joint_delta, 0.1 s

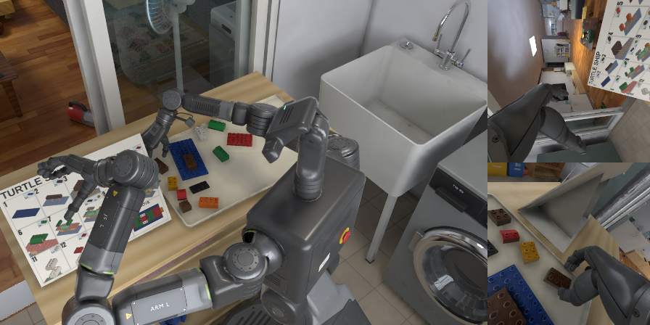R joints 78 16 -65 45 97 -74 -61, 616 -77 51, 0 0 -100, 12 99 0, 42, tips 15 18 124, 24 75 125, 6 76 125, -10 40 66, -21 39 60. L joints 98 63 -45 126 52 -110 1, 425 372 412, 37 69 -63, -92 36 -15, 96, tips 15 12 123, 21 -106 124, 4 -106 125, -13 -107 122, -28 -104 102. Torso joints 276. Base. Camera -268 670 1201, 40 -57 -72, -80 -60 4

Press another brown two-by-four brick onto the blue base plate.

R493505500509498505502500t500500500i500500500m500500500r500500500l500500500 L499500500501500501501500 B500500500
